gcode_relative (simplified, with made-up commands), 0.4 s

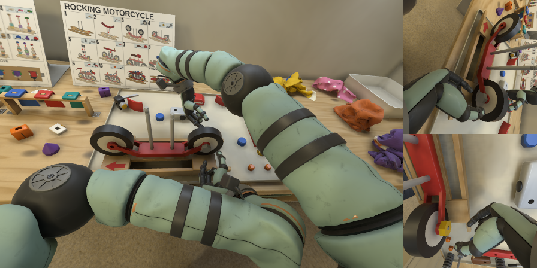R 560 -238 98, -91 -38 -17, 20 -5 -98, 23, tips 13 14 104, 13 64 105, 6 36 62. L 418 -193 118, 91 -40 -5, -18 -51 84, 22, tips 13 -16 104, 13 -64 105, 5 -36 62. Base. Head -25 31. Camera 238 -39 453, 58 -36 -73, -39 -91 13

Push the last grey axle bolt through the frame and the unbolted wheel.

T1 G91 G1 X5.4 Y-1.1 Z4.6 A-1.9 B-1.2 C-0.3 S22.6
T2 G91 G1 X-0.9 Y0.0 Z3.0 A-0.4 B0.1 C-0.3 S21.9
